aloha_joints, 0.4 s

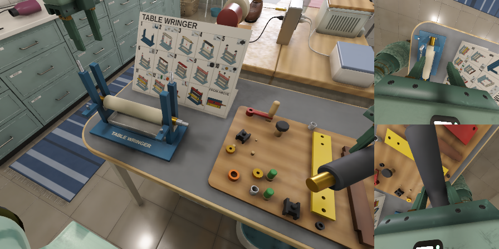R joints 118 46 -99 111 -112 109 73, 467 -204 202, -1 -1 -100, -71 -71 2, 44. L joints 140 64 -117 83 -120 127 -116, 496 463 287, -1 1 -100, 100 5 0, 54. Torso joints 264. Base. Head 25 49. Camera 169 32 496, 60 28 -75, 42 -91 0
[2.448, 1.121, -2.044, 1.444, -2.101, 2.211, -2.028, 0.49, 2.066, 0.806, -1.731, 1.933, -1.962, 1.910, 1.277, 0.40, 0.264, 0.000, 0.000, 0.000, 0.430, 0.847]

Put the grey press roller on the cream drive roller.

[2.451, 1.123, -2.045, 1.444, -2.101, 2.214, -2.030, 0.49, 2.098, 0.583, -1.595, 1.929, -1.900, 1.994, 1.722, 0.31, 0.263, 0.000, 0.000, 0.000, 0.429, 0.847]
